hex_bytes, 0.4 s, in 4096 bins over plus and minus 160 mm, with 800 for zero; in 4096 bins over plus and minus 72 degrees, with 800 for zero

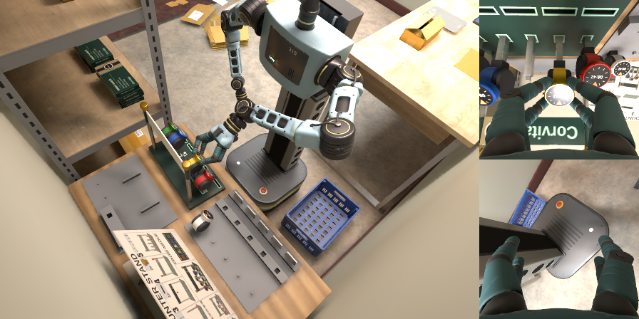R 169 1318 1067, 34 79 -51, -89 45 11, 112, tips 19 -66 131, 19 66 131, -19 66 131, -19 -66 131. L -49 886 552, -65 59 -47, 59 0 -81, 19, tips 19 17 129, 19 -17 130, -19 -23 131, -19 24 131. Base. Camera 1880, 8 85 52, 100 -9 0

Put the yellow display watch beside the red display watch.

8008008008008008000008008008008008008008008008008008008008078087938008008009D880286C80B80074C82280075681A8008AF826800800800
